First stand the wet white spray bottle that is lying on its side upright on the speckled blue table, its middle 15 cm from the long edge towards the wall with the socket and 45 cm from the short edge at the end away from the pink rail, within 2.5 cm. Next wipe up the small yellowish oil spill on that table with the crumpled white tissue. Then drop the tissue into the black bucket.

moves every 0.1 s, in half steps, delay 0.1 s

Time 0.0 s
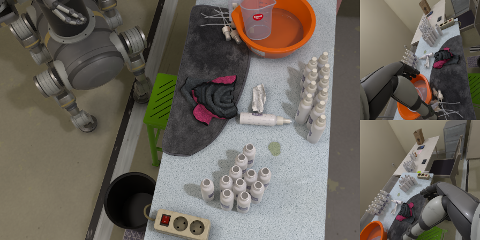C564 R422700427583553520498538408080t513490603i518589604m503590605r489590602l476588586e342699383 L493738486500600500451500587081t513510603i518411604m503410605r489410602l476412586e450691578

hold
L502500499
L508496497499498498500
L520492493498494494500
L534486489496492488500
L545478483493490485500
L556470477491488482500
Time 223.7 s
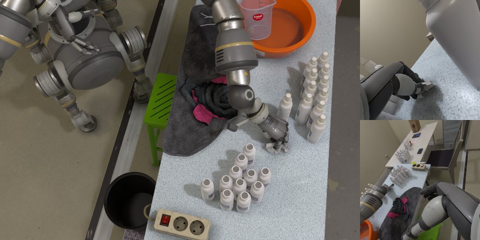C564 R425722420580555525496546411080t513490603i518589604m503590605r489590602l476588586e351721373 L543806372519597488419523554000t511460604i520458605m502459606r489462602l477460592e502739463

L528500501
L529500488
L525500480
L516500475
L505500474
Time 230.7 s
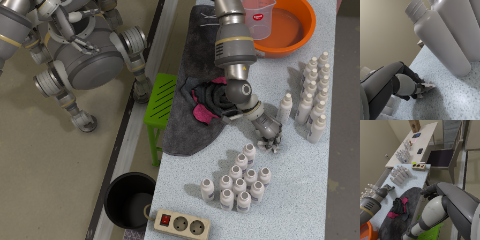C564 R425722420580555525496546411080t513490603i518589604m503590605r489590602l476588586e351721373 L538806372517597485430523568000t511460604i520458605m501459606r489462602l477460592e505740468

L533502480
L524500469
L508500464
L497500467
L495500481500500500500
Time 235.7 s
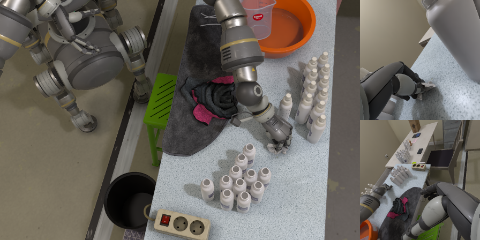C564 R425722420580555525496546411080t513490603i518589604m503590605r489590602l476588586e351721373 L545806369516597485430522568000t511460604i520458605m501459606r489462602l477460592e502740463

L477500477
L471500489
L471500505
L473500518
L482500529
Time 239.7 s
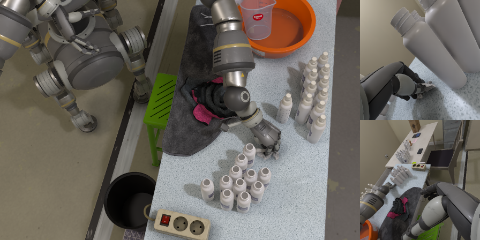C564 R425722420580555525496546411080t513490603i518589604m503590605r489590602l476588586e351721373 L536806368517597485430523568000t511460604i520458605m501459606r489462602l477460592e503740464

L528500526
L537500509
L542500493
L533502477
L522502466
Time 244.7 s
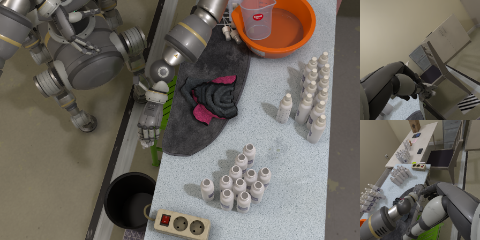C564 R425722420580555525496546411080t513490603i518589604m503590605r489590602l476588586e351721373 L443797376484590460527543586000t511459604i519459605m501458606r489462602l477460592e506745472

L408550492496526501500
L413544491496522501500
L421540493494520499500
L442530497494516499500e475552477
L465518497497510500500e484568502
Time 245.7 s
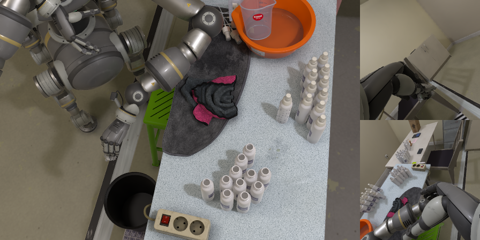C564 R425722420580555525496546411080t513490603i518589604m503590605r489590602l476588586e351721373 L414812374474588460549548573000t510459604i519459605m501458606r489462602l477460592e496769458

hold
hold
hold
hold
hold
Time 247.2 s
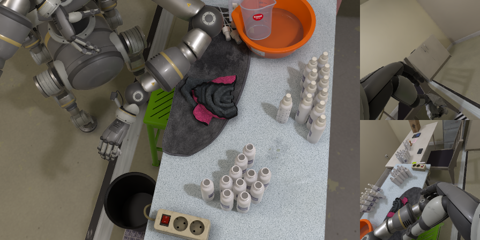C564 R425722420580555525496546411080t513490603i518589604m503590605r489590602l476588586e351721373 L414812374473588460549548573037t513485605i518435606m503436606r488433603l475434593e496769458

Lm500497500
hold
hold
hold
hold
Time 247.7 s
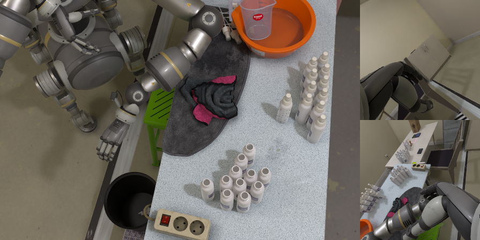C564 R425722420580555525496546411080t513490603i518589604m503590605r489590602l476588586e351721373 L414812374473588460549548573048t513491604i518430605m503430605r490430602l477428592e496769458

hold
hold
hold
hold
hold
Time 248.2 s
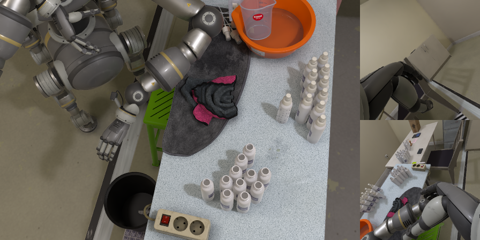C564 R425722420580555525496546411080t513490603i518589604m503590605r489590602l476588586e351721373 L414812374473588460549548573048t513491604i518430605m503430605r490430602l477428592e496769458

hold
hold
hold
hold
hold
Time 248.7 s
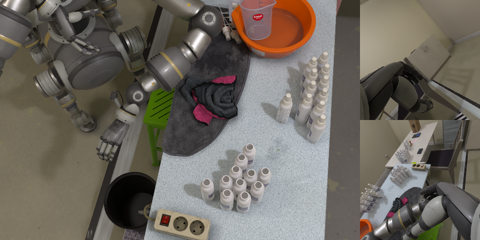C564 R425722420580555525496546411080t513490603i518589604m503590605r489590602l476588586e351721373 L414812374473588460549548573048t513491604i518430605m503430605r490430602l477428592e496769458

L502490503t500503500i500497500m500497500r500497500l500497500
L506476508t500507500i500494500m500493500r500493500l500496499
L513458513t500510500i500491500m500491500r500491500l500494498
L517446515t500511500i500490500m500490500r500490500l500491496
L516440518t500510500i500491500m500490500r500492500l500492497
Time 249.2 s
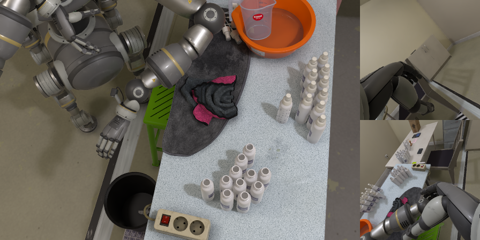C564 R425722420580555525496546411080t513490603i518589604m503590605r489590602l476588586e351721373 L415806375473588460549548573061t513497604i518424605m503424605r490423602l477424591e498765460

L516442518r500494500
L513456513l500498499
L509470508i500499500l500499499
L504486505
hold
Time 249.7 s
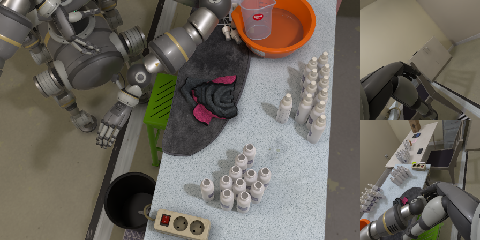C564 R425722420580555525496546411080t513490603i518589604m503590605r489590602l476588586e351721373 L419793379474588460549548573080t513507604i518414605m503414605r490414602l477417588e502753463

L500500500
hold
hold
hold
hold
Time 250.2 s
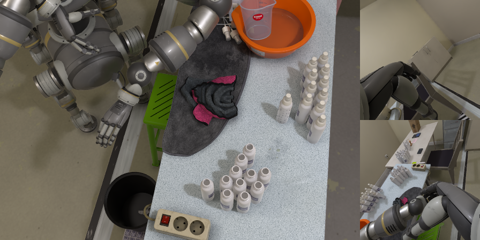C564 R425722420580555525496546411080t513490603i518589604m503590605r489590602l476588586e351721373 L419793379473588460549548573081t513507604i518414605m503414605r490414602l477418589e502752463

hold
hold
hold
hold
hold
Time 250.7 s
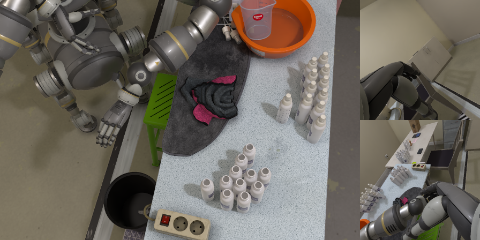C564 R425722420580555525496546411080t513490603i518589604m503590605r489590602l476588586e351721373 L419793379473588460549548573081t513507604i518414605m503414605r490414602l477418589e502752463

hold
hold
hold
hold
hold
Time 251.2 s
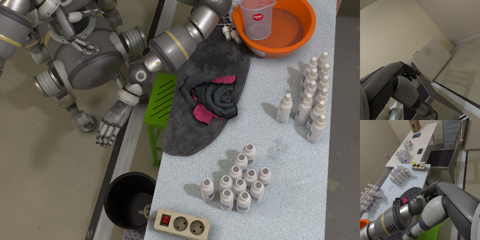C564 R425722420580555525496546411080t513490603i518589604m503590605r489590602l476588586e351721373 L419793379473588460549548573081t513507604i518414605m503414605r490414602l477418589e502752463

done
